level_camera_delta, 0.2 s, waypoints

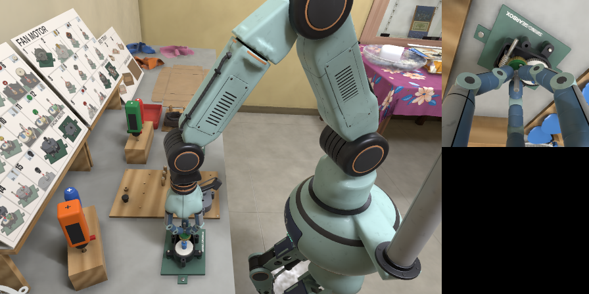R -48 595 440, 1 100 0, 4 0 -100, 8, tips 0 -11 147, 10 7 146, -11 7 146. Base. Camera 671, 5 60 80, 100 -8 0

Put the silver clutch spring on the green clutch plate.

R500502500500498501505t500493499i505503500m495503500 B501500500
